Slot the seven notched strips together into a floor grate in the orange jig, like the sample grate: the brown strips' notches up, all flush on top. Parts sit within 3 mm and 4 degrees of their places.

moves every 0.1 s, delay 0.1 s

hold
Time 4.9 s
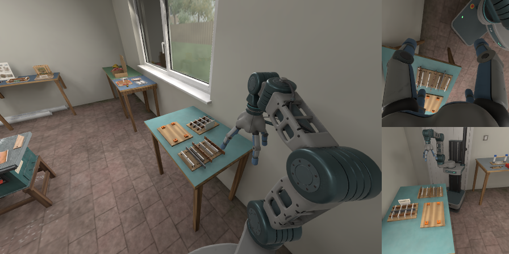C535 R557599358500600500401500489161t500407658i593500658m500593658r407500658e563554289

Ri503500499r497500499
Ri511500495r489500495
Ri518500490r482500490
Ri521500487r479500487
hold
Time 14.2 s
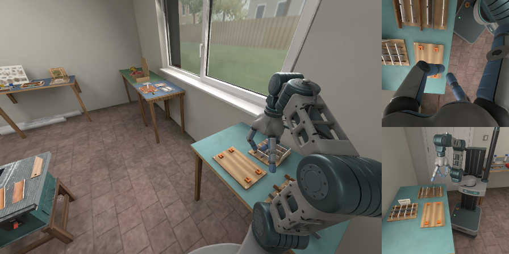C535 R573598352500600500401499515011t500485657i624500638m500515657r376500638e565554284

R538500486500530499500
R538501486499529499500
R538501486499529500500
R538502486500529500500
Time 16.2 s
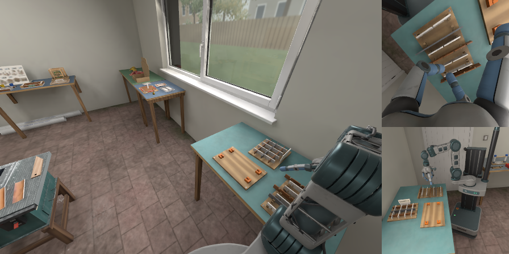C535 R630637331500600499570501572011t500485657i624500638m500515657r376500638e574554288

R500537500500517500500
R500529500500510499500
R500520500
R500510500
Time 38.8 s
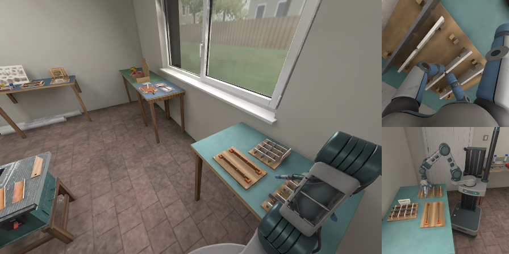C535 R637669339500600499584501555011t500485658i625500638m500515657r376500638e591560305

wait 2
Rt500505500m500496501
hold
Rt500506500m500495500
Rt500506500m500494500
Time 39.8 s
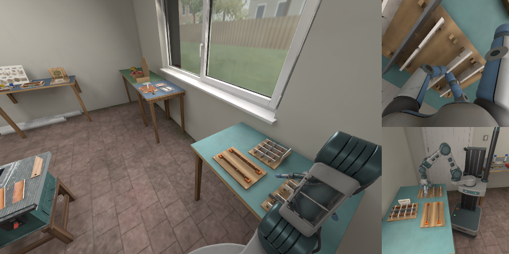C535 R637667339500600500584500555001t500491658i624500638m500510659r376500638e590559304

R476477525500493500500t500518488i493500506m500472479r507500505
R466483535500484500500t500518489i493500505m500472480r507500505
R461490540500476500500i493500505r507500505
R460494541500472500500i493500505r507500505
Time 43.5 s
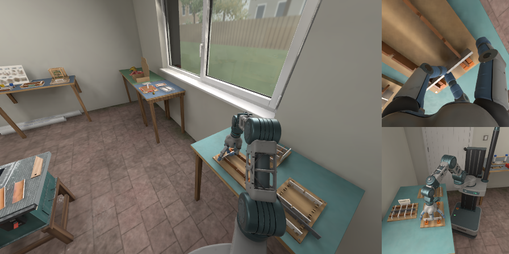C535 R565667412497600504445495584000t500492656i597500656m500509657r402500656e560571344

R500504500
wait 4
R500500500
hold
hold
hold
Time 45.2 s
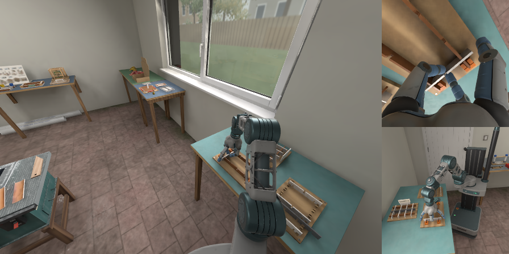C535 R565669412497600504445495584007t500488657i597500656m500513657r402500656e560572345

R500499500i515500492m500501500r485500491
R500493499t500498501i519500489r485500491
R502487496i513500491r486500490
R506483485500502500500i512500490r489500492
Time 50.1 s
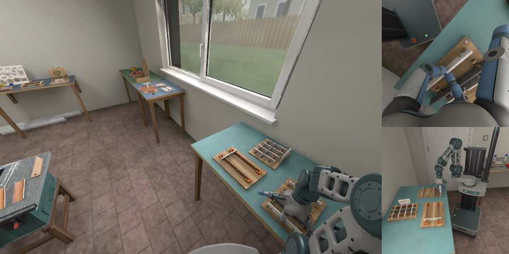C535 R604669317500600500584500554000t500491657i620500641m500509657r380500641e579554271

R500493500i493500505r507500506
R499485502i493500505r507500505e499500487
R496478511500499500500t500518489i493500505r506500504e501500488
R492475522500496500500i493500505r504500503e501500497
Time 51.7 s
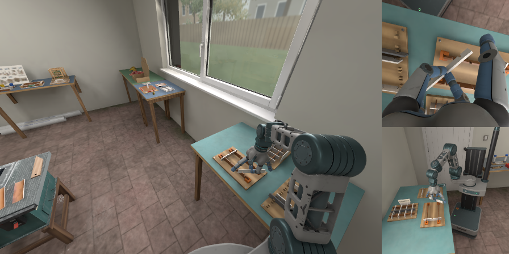C535 R583656372500600499494501600000t500492657i603500653m500508657r398500654e577559306

R483502546501473500500i495500502r503500501
R483503545501474500500
R485505542501478500500i498500501r503500501
R487507535501483500500i498500501
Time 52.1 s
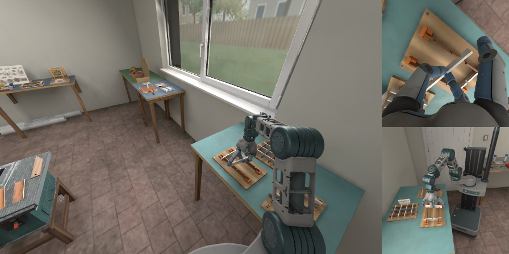C535 R577657389500600499460501592000t500492657i599500655m500508657r401500655e573565323

R491509523501491500500
R495511512501496500500
R499507504
hold
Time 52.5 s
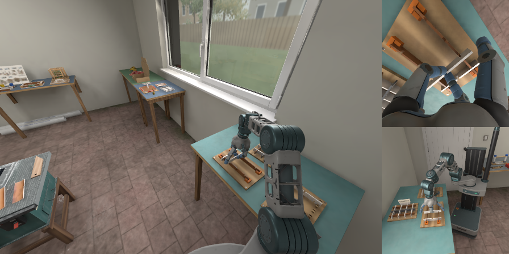C535 R573661400499600499445500583000t500492657i597500656m500508657r402500655e571571333

hold
hold
R500500500
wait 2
R500501500
R499503500502501500500
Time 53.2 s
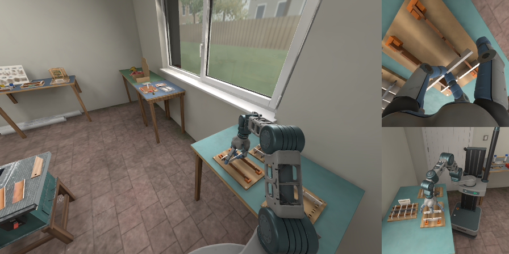C535 R573661400500600500445500583000t500492657i597500656m500508657r402500655e571571333

R499505500
R500505500
R501506500
R500506500
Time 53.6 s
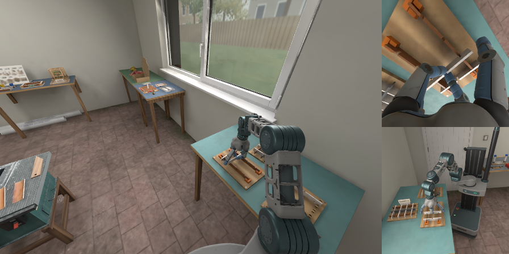C535 R573663400500600502446498584000t500492657i597500656m500508657r402500655e571571333

R500505500
R500505500
R500506500
R500506500
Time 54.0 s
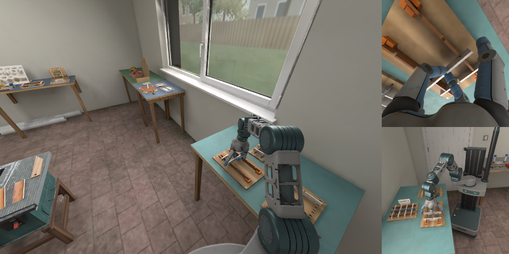C535 R573665400500600502446498584000t500492657i597500656m500508657r402500655e571571333

R500506500
R500505500
R500505500
R500504500
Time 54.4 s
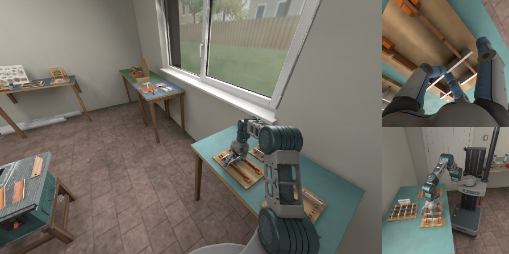C535 R573668400500600502446498584000t500492657i597500656m500508657r402500655e571572334

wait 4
Rt500511493m500480487
Rt500503499m500495498
Rt500498500m500502500
Rt500497500m500504500
Rt500496499m500504499
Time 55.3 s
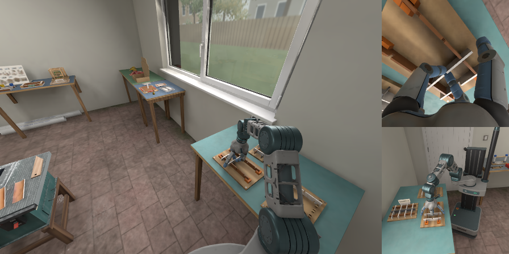C535 R573669401500600502446498584000t500490657i597500656m500509657r402500655e571572334

Rt500497500
Ri506500497m500502500r494500497
Rt500499501i515500491m500502501r486500492
R500498499t500499501i518500489r485500491
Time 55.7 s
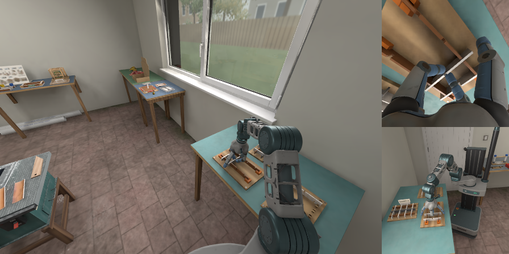C535 R573669400500600502446498584008t500487657i598500656m500513657r402500655e571573334

R501491499i514500491r486500491e503500495
R505485497500501500500t500499500i512500491r488500492
R515482489500503500500i510500492r491500493
R525483482500507500500r492500493
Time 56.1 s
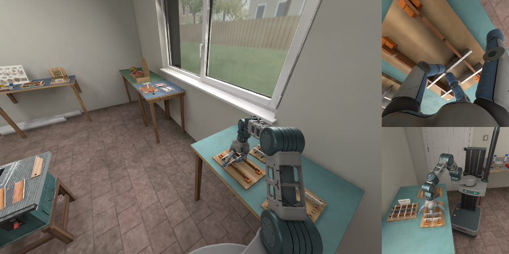C535 R574666400500600502446498584010t500485658i616500645m500514657r385500645e572572332

R534487475500516500500i505500496r495500495
R540491471499524500500r496500497
R541495471499527500500
R540497471499527500500
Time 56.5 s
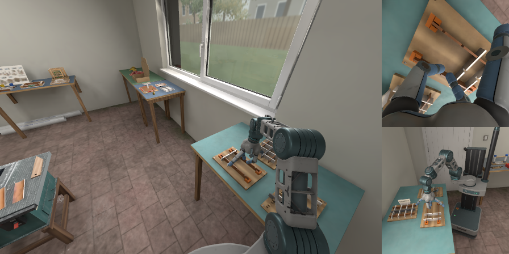C535 R587660390500600502466498594010t500485657i623500639m500514657r377500639e578567323

R540498471499527500500
R540498471500527500500
R541499471500527500500
R541499471499527500500
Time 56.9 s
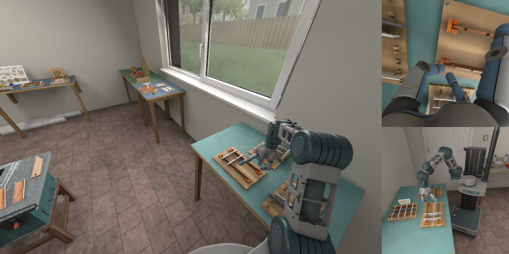C535 R604659378500600501505499600011t500485657i624500638m500514657r376500638e584564314

R540500471499527500500
R540500472500527500500
R541500471500527500500
R541500471499527500500
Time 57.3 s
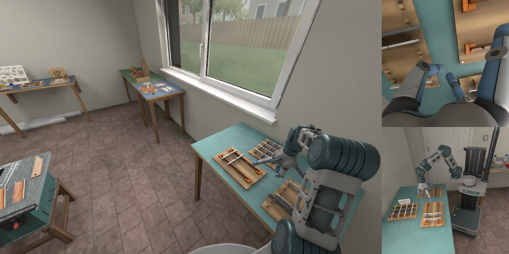C535 R621659365500600501544499590011t500485657i624500638m500514657r376500638e591563307

R540501471499528500500e518504486
R539502472500526500500
R536502474500520500500
R529504479500513500500
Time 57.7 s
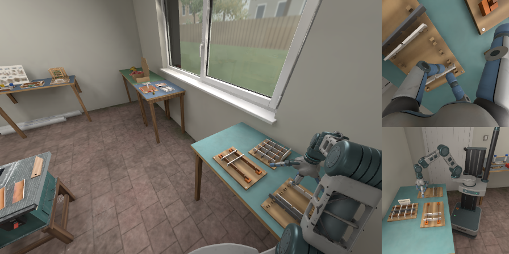C535 R638659353500600500576500565011t500485657i624500638m500514657r376500638e598564301

R519506486500507500500
R511507492
R505504497
hold
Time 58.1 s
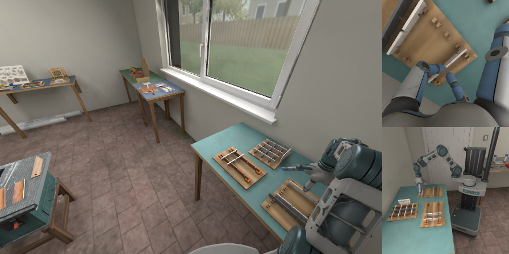C535 R648662346499600500584500555011t500485657i624500638m500514657r376500638e603566299

hold
hold
hold
R499507500
R499513500
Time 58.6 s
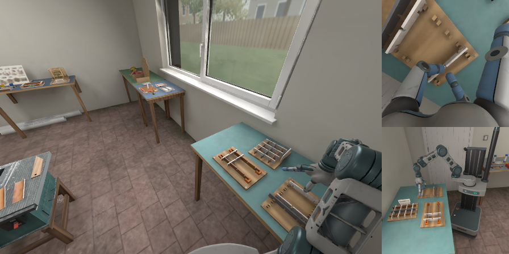C535 R648662346500600500584500555011t500485657i624500638m500514657r376500638e603566299

R499515500
R500513500500500499500
R500510500
R500507500
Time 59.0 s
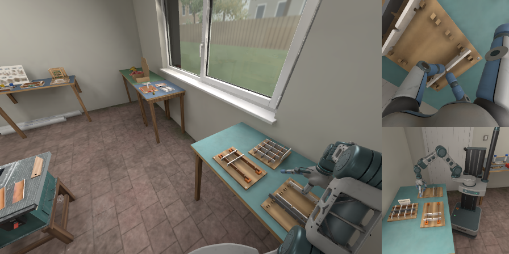C535 R648668346500600500584500555011t500485657i624500638m500514657r376500638e604567301

hold
R500501500
hold
hold
Rt500505500m500495500
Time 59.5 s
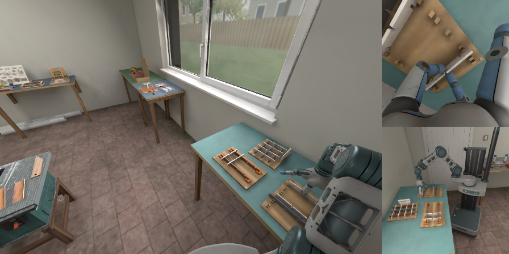C535 R648670346501600500584500555011t500485657i624500638m500514657r376500638e605568301

hold
Rt500505500m500495500
Rt500505500m500495500
R499495500t500504498m500494497
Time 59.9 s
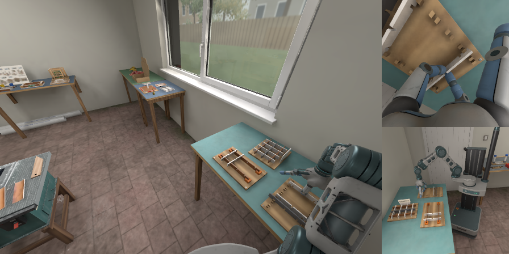C535 R648670346501600500584500555003t500489658i624500638m500511658r376500638e605568301

R499488500t500510493i496500504m500483489r503500503
R493480504500499500500t500517488i493500506m500473480r506500505
R483474509500496500500t500518488m500472479r507500506
R473475515500489500500i493500505m500473481r507500506
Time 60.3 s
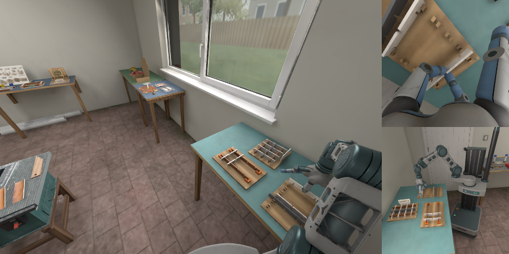C535 R646663347501600500583499556000t500491656i620500642m500508657r380500641e603566300

R466483518500479500500i493500505r507500505
R464491518499472501500i493500505r507500505
R464495519499469501500i493500505r507500505
R464497519500469500500i493500505r507500505
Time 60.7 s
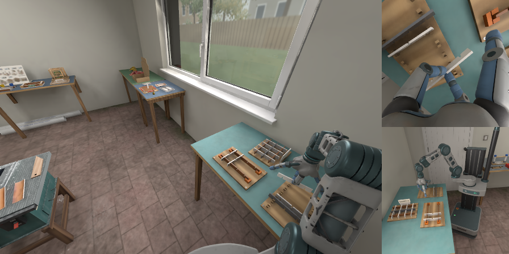C535 R632657354500600500561500580000t500491656i612500648m500508657r388500648e595562300

R464498519500469500500i493500504r507500505
R463498519500470501500i493500504r505500503
R464499519500470501500r501500501
R464500519500470501500i495500503r498500499e490502507
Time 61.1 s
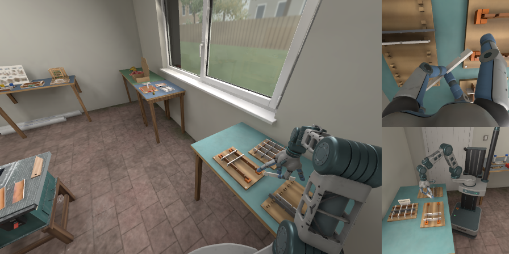C535 R618656362500600500525500597000t500491656i605500652m500508657r394500652e589561303

R464500519500470500500i495500502r500500499
R464501518500470500500r498500499
R463502519500470500500
R465503518500472501500i498500501r503500501
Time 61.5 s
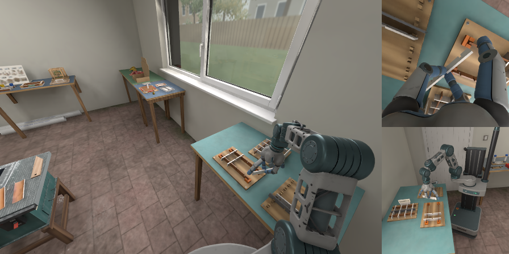C535 R601656371500600500475500597000t500491656i599500655m500508657r393500652e584561307

R469505516500477501500r501500500
R476508512500484500500
R485512508501491500500r504500502
R493511504501496500500r506500503
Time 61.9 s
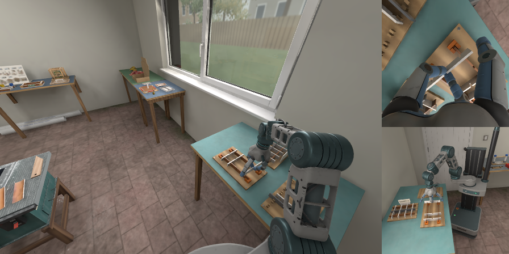C535 R589659377500600500447500585000t500491656i597500656m500508657r394500652e579562312

hold
Rm500473481r505500502
hold
hold
hold
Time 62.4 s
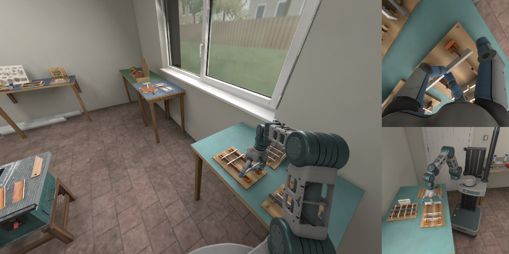C535 R588661377500600500445500584000t500491656i597500656m500508657r402500655e579563314

R500500500
R500502500
R499504500
R499505500
R500505500
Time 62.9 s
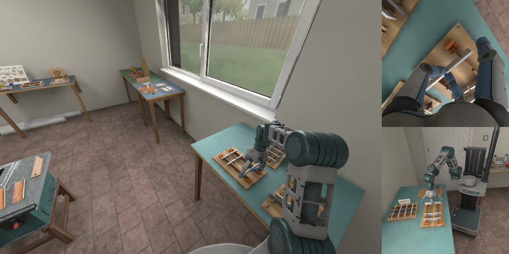C535 R588662377500600500445500584000t500491656i597500656m500508657r402500655e579563314

R500505500
R500505500
R500506500
R500506500
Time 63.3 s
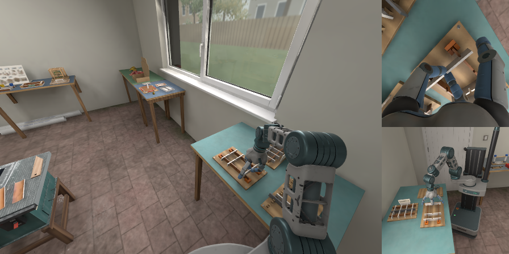C535 R588665377500600500445500584000t500491656i597500656m500508657r402500655e579564315

R500506500
R500506500
R500506500
R500505500
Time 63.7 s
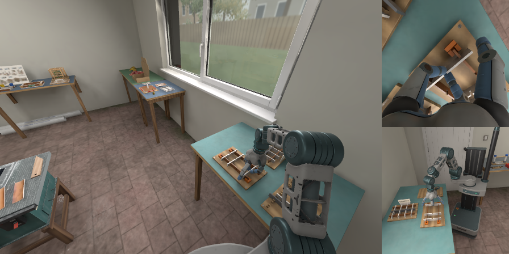C535 R588667377500600500445500584000t500491656i597500656m500508657r402500655e579565316

R500504500
R500503500
hold
hold
